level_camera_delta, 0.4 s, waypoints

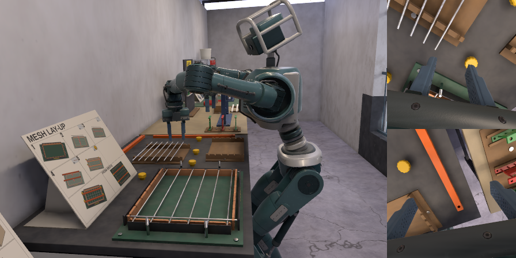R 85 275 1738, 1 100 1, 34 -1 94, 110. L -85 319 1269, 0 100 0, 99 0 17, 44. Base. Camera 436, -1 22 98, 100 5 0

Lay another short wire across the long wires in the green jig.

R500500500500500500500 L492492633500537500500 B500500500
